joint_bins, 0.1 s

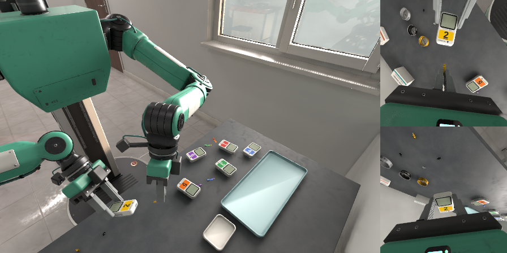R joints 76 42 -96 124 -148 71 -133, 564 -107 105, 63 17 -76, -60 72 -34, 44. L joints 63 18 -60 90 -118 89 -79, 646 -7 137, 17 -30 -94, -63 70 -33, 5. Torso joints 633. Camera 902 -141 589, -57 53 -63, 70 72 -2

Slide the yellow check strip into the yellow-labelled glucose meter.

128 128 128 128 128 128 128 69 128 127 127 129 127 128 129 0 128
